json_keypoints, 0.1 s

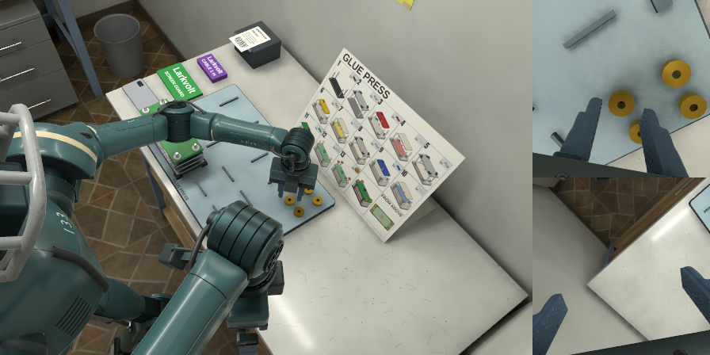R 404 -102 437, 0 0 -100, 0 100 0, 110. L 541 299 55, 0 -1 -100, 96 -26 0, 38. Base. Camera 394 -297 1054, 7 54 -84, 100 -8 4
{"right": {"points": [403.9, -102.4, 556.7, 403.9, -167.3, 436.7, 404.0, -37.3, 436.8]}, "left": {"points": [541.2, 299.8, 174.9, 569.1, 291.5, 55.0, 513.4, 306.8, 54.9]}, "base": [0.0, 0.0, 0.000]}

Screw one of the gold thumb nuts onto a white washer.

{"right": {"points": [403.9, -102.3, 556.8, 403.8, -167.3, 436.8, 404.0, -37.3, 436.9]}, "left": {"points": [541.1, 300.0, 163.2, 569.2, 291.6, 43.3, 513.5, 306.8, 43.1]}, "base": [-0.1, 0.0, 0.000]}
